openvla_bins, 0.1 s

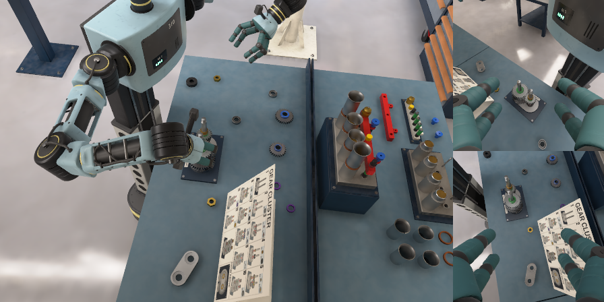R -83 0 900, 14 8 99, 95 29 -15, 79, tips 19 -48 131, 19 48 131, -19 48 131, -19 -48 131. L 53 -335 1131, -71 67 22, -53 -72 46, 71, tips 18 44 131, 19 -43 131, -19 -44 131, -19 43 131. Base. Camera 2113, 3 -55 -83

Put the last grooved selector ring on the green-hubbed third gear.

130 129 128 128 128 128 182 128 128 128 128 128 128 128 128 128 128 128 128 130 129 128 128 128 128 162 128 128 128 128 128 128 128 128 128 128 128 128 128 128 128
